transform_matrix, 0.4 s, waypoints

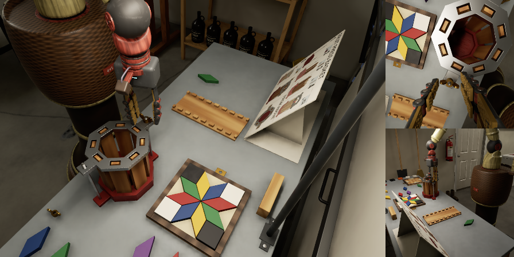R 547 -190 197, 0 1 -100, -93 -37 -1, 48. Base. Camera 908 -548 719, -33 57 -75, 84 53 3
matrix: 0.372 -0.928 0.003 0.547 -0.928 -0.372 0.010 -0.190 -0.008 -0.007 -1.000 0.197; gripper: 0.048
base: 0.000 0.000 0.000

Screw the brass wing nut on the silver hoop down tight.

matrix: 0.843 -0.538 0.005 0.547 -0.538 -0.843 0.012 -0.190 -0.002 -0.013 -1.000 0.197; gripper: 0.013
